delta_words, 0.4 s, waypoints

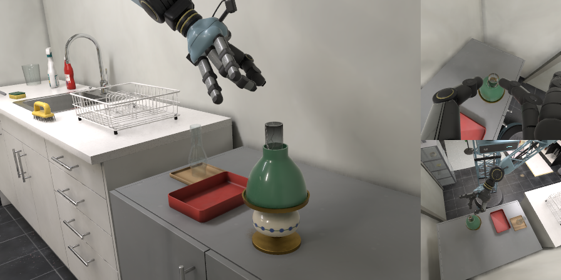R 82 144 894, 68 66 -31, -42 1 -91, 33, tips 0 -29 176, 30 125 157, 0 27 178, -30 125 157. Camera 529, -2 29 96, 100 6 0

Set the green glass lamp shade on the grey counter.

R left 28 down 64 away 16 tipaway 1 cw 9 tipleft 4 open 35t500481500i500500500m500519500r500500500
